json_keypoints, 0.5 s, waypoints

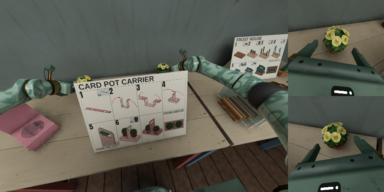R 749 -297 898, 74 35 -57, 43 -90 0, 110. L 698 265 898, 70 -43 -57, -51 -86 0, 110. Base. Head -11 47. Camera 179 -16 1291, 67 -14 -73, -20 -98 0
{"right": {"points": [659.9, -339.3, 967.1, 721.0, -238.7, 898.3, 776.2, -355.9, 897.9]}, "left": {"points": [613.8, 315.8, 966.8, 664.8, 209.2, 898.7, 731.5, 320.3, 898.1]}, "base": [0.0, 0.0, 0.000], "head": [-0.200, 0.819]}

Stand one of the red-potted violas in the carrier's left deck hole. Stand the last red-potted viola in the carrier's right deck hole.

{"right": {"points": [699.4, -320.2, 938.1, 760.9, -219.7, 869.4, 815.8, -337.1, 869.2]}, "left": {"points": [650.4, 292.6, 939.3, 702.3, 187.0, 870.4, 768.1, 298.6, 870.7]}, "base": [0.1, -0.1, 0.000]}
